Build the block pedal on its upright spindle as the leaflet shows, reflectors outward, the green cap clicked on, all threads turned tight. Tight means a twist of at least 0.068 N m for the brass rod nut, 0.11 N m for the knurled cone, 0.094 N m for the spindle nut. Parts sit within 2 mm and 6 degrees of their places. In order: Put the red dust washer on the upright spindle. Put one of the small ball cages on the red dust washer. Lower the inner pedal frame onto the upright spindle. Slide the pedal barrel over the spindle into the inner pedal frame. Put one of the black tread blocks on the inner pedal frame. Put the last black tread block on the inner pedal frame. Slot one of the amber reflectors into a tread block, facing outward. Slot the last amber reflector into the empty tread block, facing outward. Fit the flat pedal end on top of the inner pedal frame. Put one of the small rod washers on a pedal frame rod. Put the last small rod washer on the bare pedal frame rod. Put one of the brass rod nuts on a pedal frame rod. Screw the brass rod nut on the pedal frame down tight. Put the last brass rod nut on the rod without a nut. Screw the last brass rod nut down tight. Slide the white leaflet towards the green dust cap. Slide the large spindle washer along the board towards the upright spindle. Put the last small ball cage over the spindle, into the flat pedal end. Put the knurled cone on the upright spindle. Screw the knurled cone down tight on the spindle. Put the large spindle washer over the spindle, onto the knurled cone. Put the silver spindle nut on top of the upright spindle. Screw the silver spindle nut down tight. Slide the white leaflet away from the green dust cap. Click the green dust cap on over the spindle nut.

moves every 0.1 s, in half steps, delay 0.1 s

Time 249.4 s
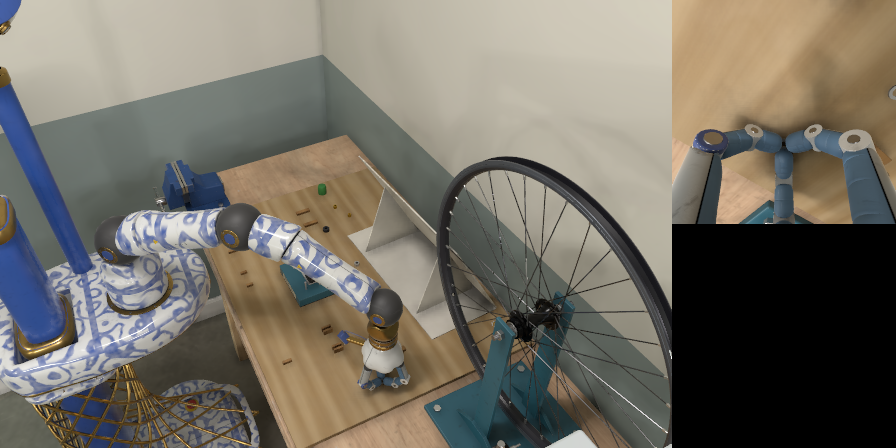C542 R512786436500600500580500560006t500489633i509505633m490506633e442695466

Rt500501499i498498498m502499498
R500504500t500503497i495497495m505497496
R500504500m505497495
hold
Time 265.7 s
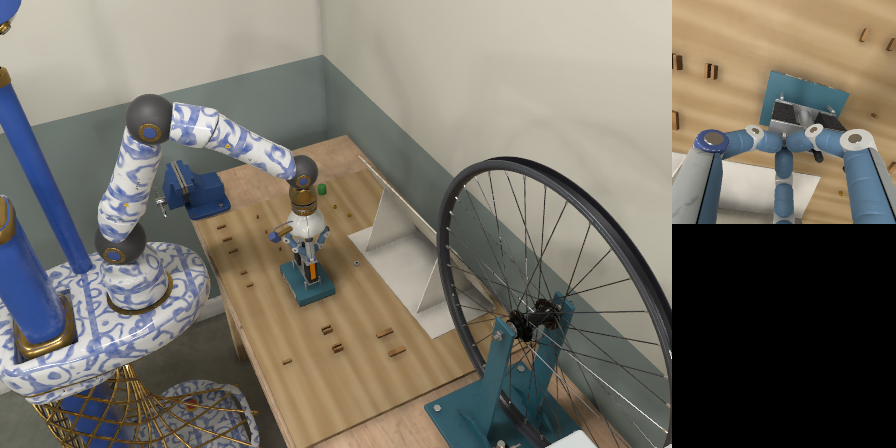C542 R471753505500600500480500598006t500490632i510506632m490506632e403648491

R500504500
R500504500
R500508500
R500510500
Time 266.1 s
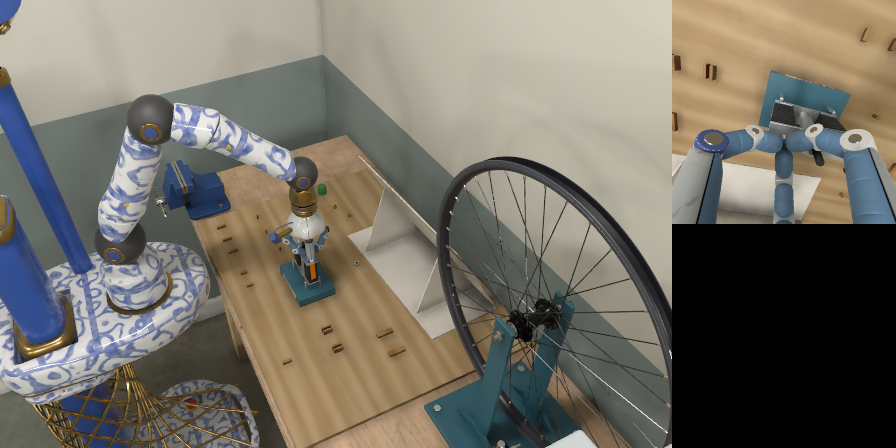C542 R471754505500600500480500598006t500490632i510506632m490506632e403648491

R500512500
R500512500
R498510499
R500500500
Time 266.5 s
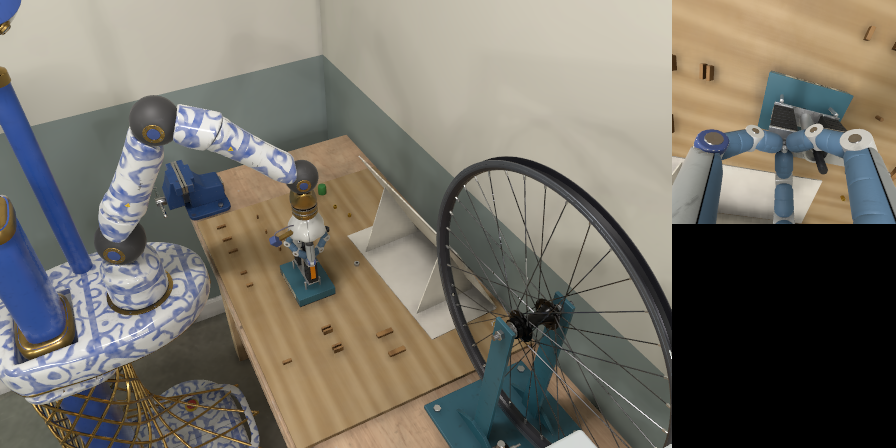C542 R471756505500600500480500598006t500490632i510506632m490506632e404648491

hold
hold
hold
hold
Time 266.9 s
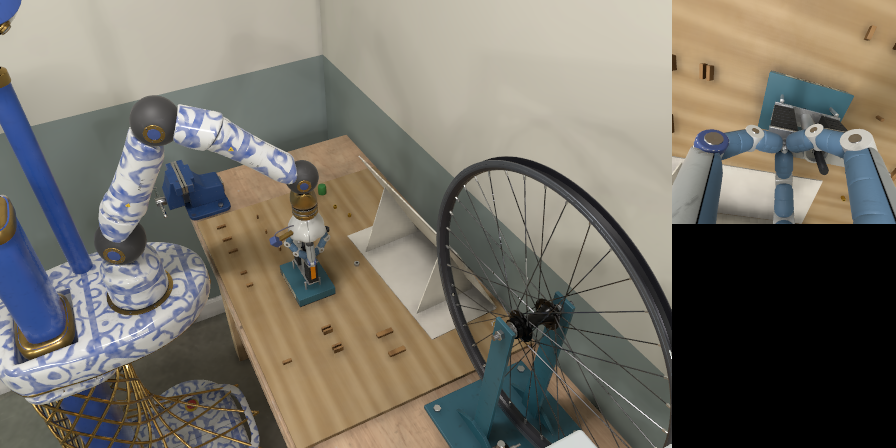C542 R471756505500600500480500598006t500490632i510506632m490506632e404648491

hold
Rt500503498m504499497
Rt500501499i498499499m502499499
Rt500499500i501500500m499500500
Ri501501500
Rt500498500i502501500m498501500
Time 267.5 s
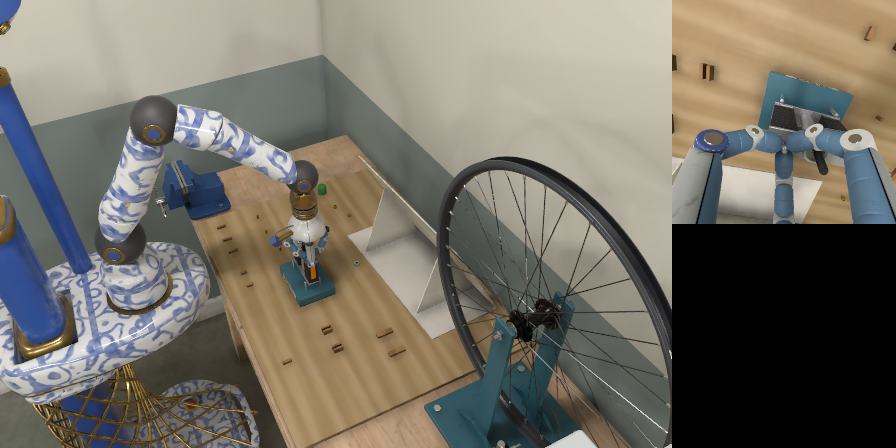C542 R471756505500600500480500598007t500489632i510505632m490505632e404648492

Rt500497500i503502500m497502500
Rt500495500i504502500m496503500
Rt500493500i506503500m494504500
hold
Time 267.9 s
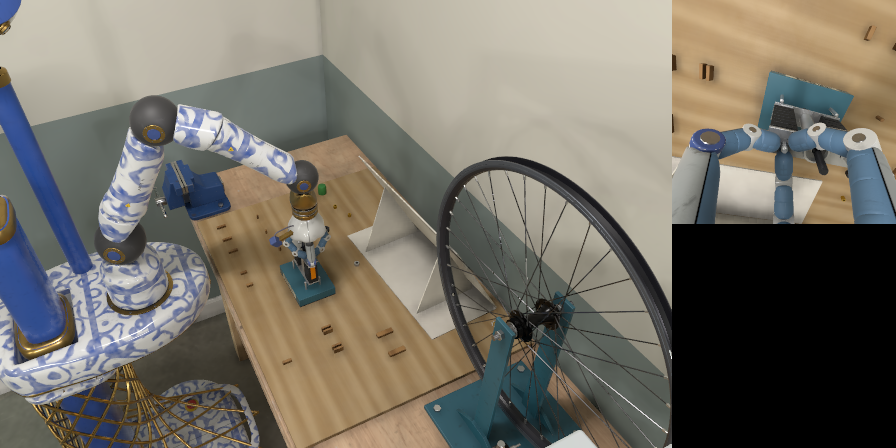C542 R471756505500600500480500598012t500486632i513507632m488507632e404648492

Ri503502501m497502501
hold
hold
hold
R499486502i501501500
